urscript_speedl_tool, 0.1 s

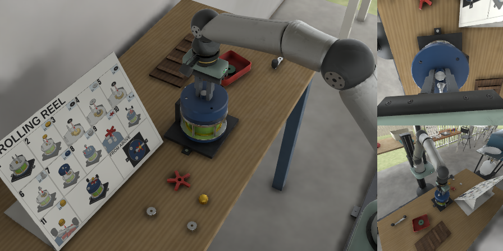R 47 905 953, 0 100 0, -86 0 50, 21. Camera 1056, 0 74 68, 100 -1 0

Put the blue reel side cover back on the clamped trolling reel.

speedl(in_tool([-0.002, -0.003, 0.021, 0.00, 0.00, 0.00]), a=5)
rq_move(255)
